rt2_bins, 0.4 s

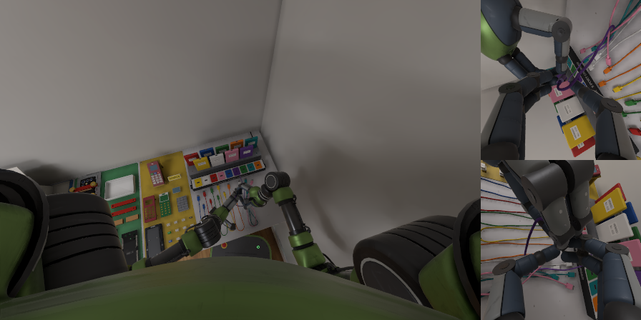R 341 28 141, 22 75 -62, 82 20 53, 1, tips 0 -10 128, 12 11 132, -12 7 129. L 324 44 155, 80 -47 -36, -16 42 -89, 26, tips 0 22 146, 12 -21 147, -12 -21 147. Base. Head 3 62. Camera 95 4 953, 47 2 -88, 5 -100 0

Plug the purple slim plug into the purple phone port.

0 128 128 128 128 128 128 255 128 128 128 128 128 128 128 128 128 128 128 128 128 128 128 230 128 122 128 128 134 128 128 128 128 128 128 128 128 128
